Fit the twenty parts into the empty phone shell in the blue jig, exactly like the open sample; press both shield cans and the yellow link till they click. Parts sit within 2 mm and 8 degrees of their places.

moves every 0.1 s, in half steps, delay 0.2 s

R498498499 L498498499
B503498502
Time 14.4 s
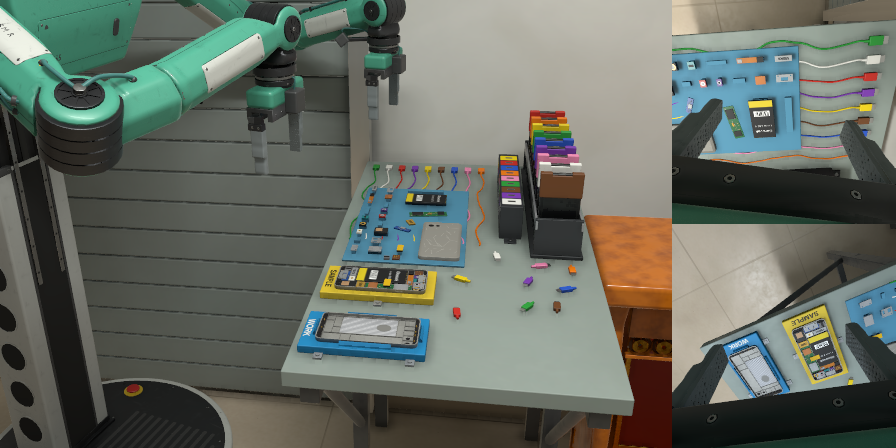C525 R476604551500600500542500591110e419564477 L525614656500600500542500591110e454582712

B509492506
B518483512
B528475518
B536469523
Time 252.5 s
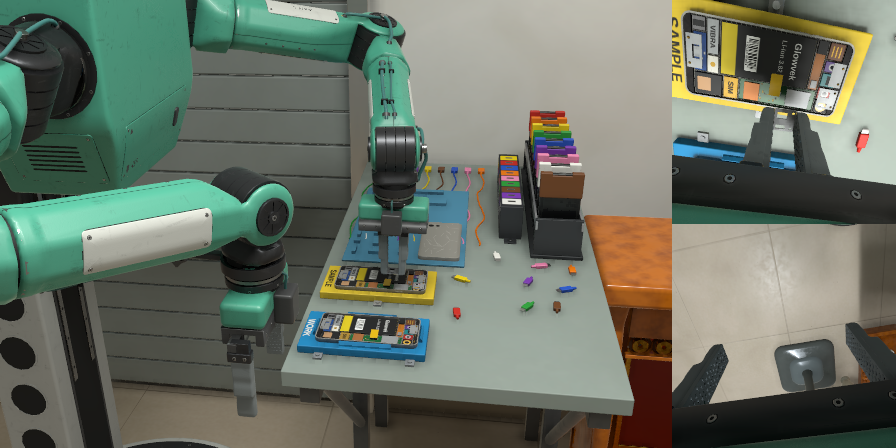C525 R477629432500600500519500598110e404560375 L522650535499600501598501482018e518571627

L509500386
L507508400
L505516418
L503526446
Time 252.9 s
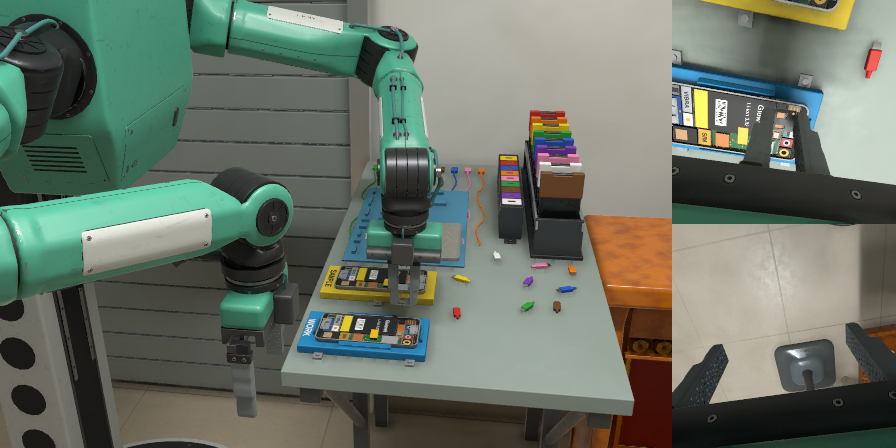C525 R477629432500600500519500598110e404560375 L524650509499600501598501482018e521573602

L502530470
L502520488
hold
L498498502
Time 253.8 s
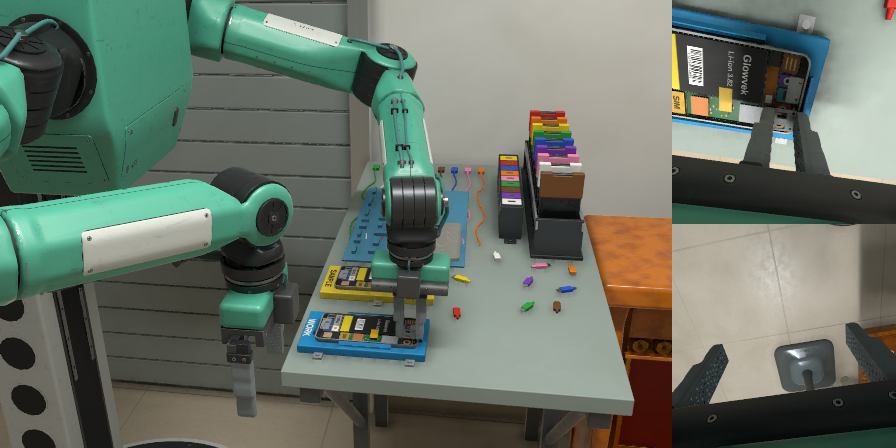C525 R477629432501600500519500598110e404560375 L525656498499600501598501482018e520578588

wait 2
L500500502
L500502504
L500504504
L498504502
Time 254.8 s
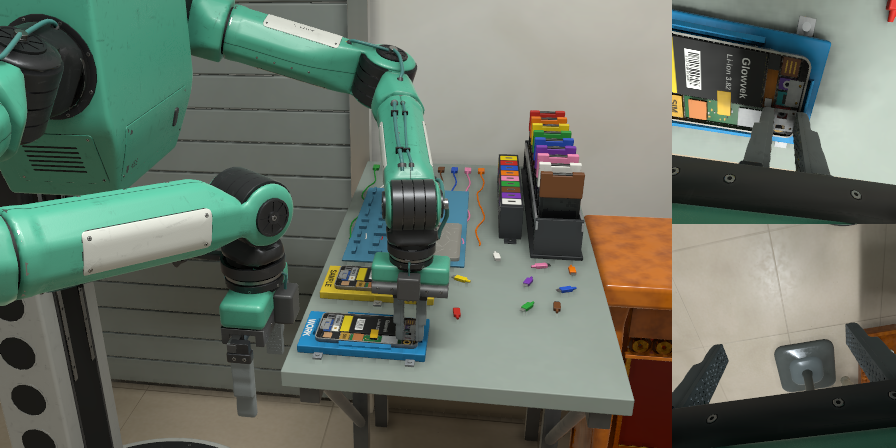C525 R477629432501600500519500598110e404560375 L525657499499600501598501482018e520579588

L500496500
hold
hold
L498500502
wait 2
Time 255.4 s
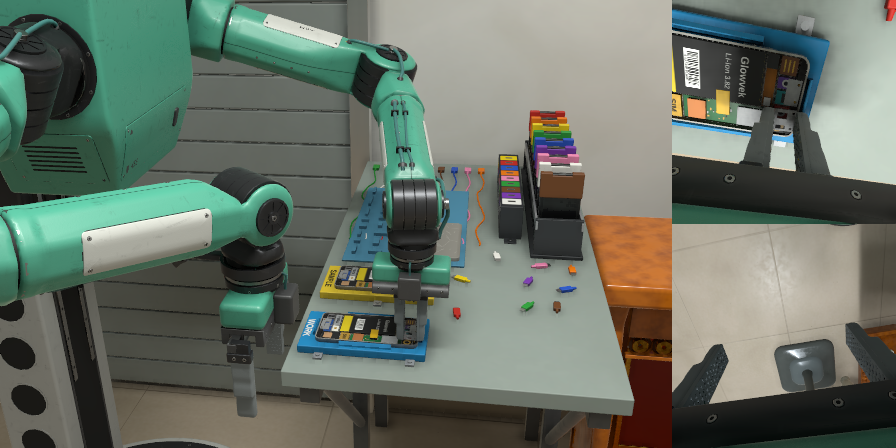C525 R477629432501600500519500598110e404560375 L525657499499600501598501482018e520579588

hold
L498496502
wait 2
L498500502
hold
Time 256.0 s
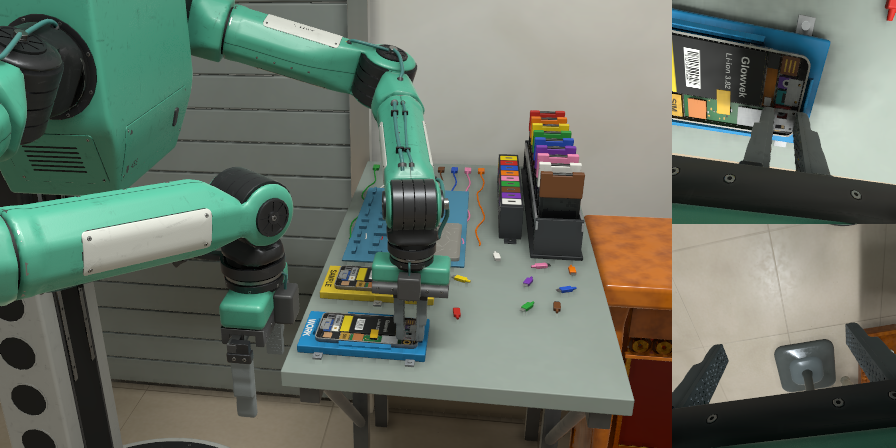C525 R477629432501600500519500598110e404560375 L525657499500600501598501482018e520579588

hold
hold
L498498502500502500504
hold
hold
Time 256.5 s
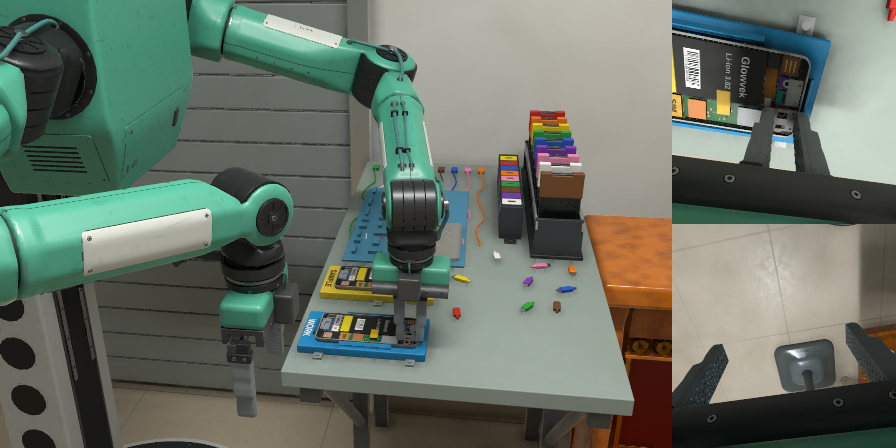C525 R477629432501600500519500598110e404560375 L525657499499600501598501482018e519579588

hold
L498492502
L498480504e504484500
L498476504
hold
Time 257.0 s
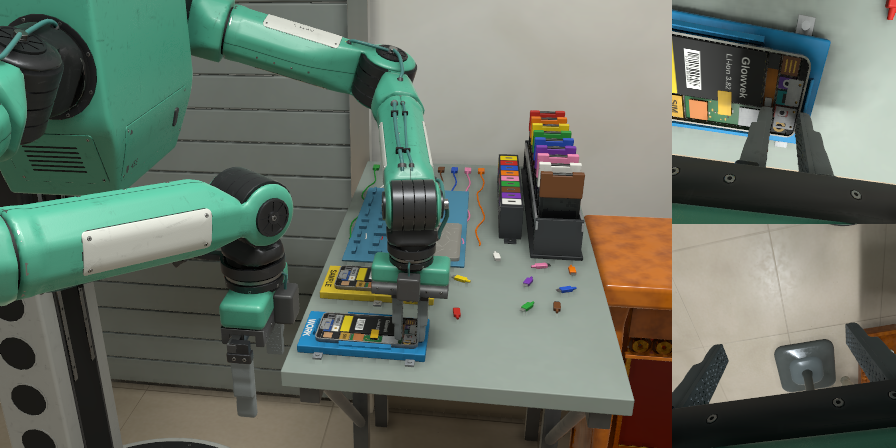C525 R477629432501600500519500598110e404560375 L525657499499600501598501481022e520579588

L498496502
hold
hold
L492460506500484500540
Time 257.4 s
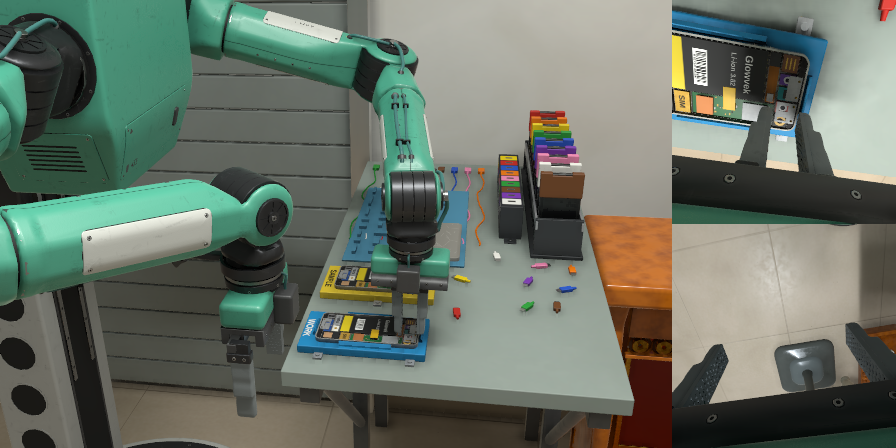C525 R477629432500600500519500598110e404560375 L525654499499600501598501481022e520576588

L484426510500466502540
L474424516502444504540
L466446520504426506540e504488516
L462466522506414508540e502496516
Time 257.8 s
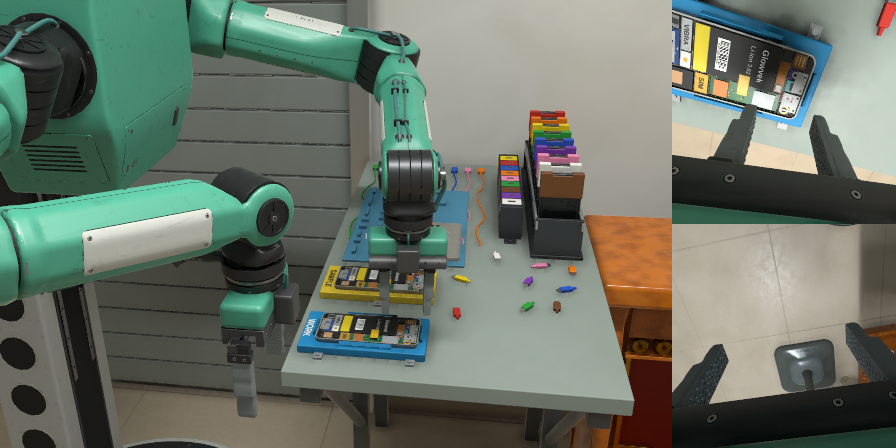C525 R477629432501600500519500598110e404560375 L523644500499600501600501498060e521573590

L460484524508410508522e500506516
L456496526510408506500e498514514
L456498524510410506500
L462502522510420506500
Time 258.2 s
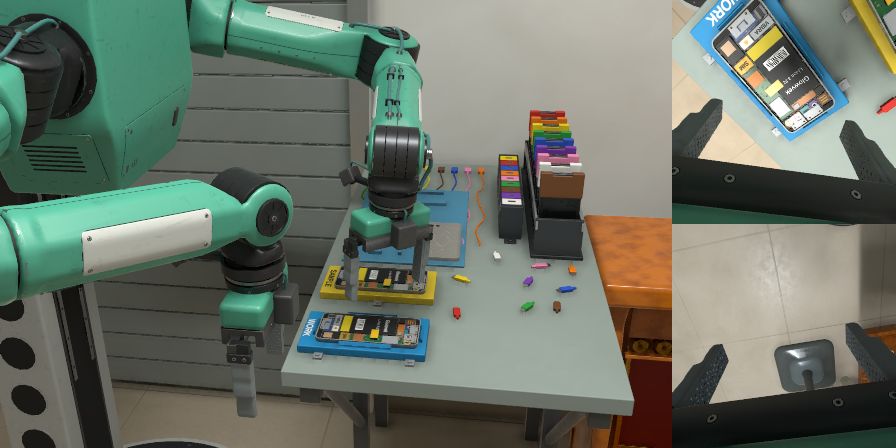C525 R477629432500600500519500598110e404560375 L515639504493600503582504558110e522572594

L470510518510432504500
L478516512508454502500
L486518508504472502500
hold
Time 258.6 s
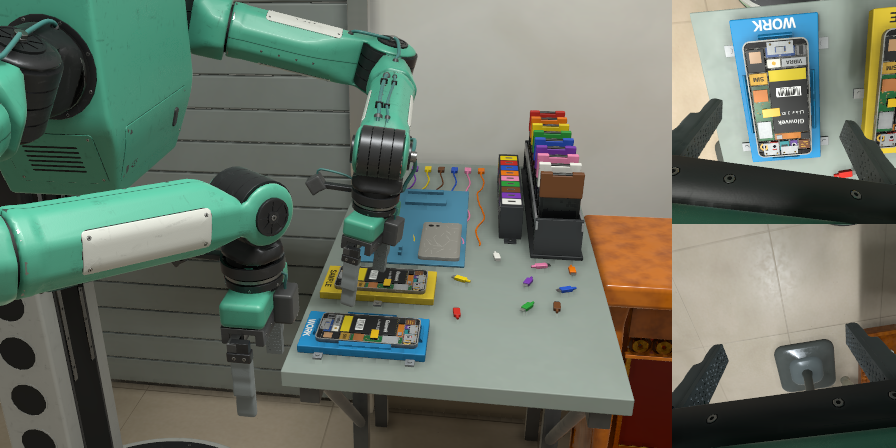C525 R477629432501600500519500598110e404560375 L507640508488599505539501592110e521577597

L498502504500496500500
hold
hold
hold
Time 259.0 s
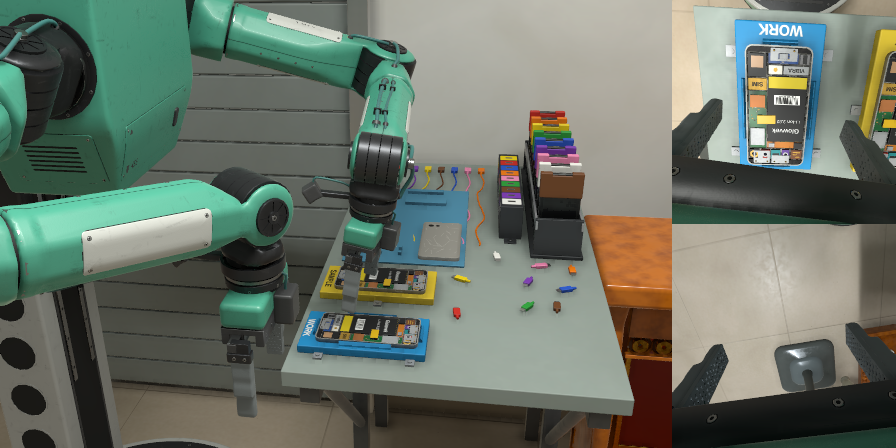C525 R477629432501600500519500598110e404560375 L506642509486599505531500595110e520579598

hold
hold
hold
hold
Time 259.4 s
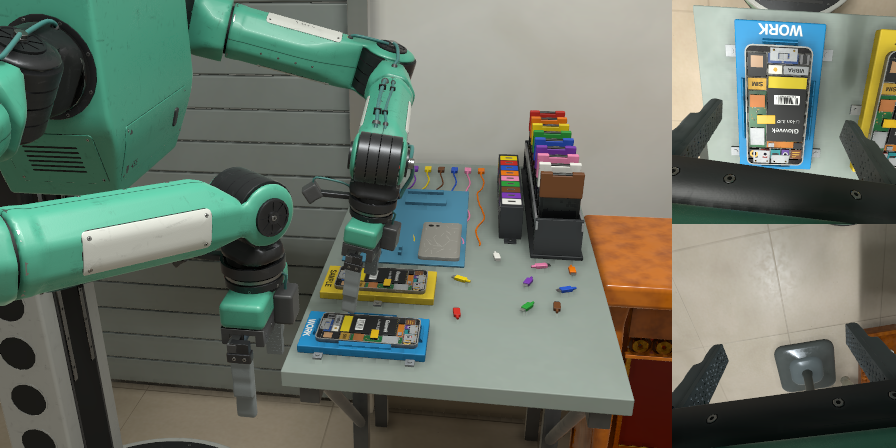C525 R477629432501600500519500598110e404560375 L506642509486599505531500595110e520579598

hold
hold
hold
hold
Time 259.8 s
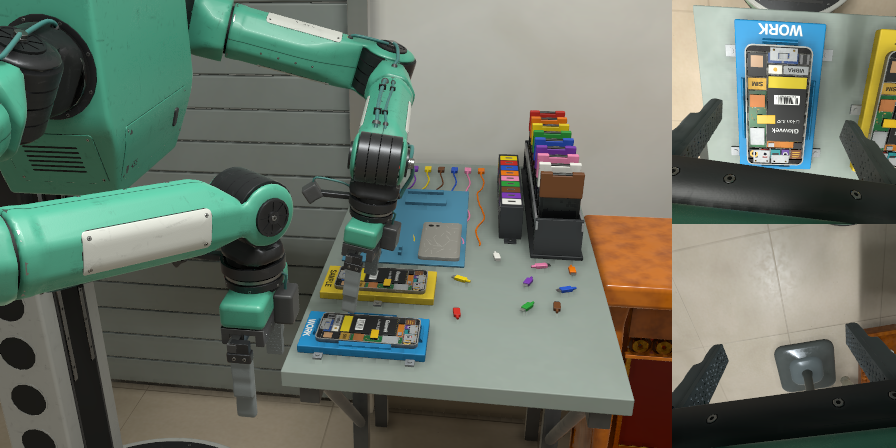C525 R477629432501600500519500598110e404560375 L506642509486599505531500595110e520579598

done
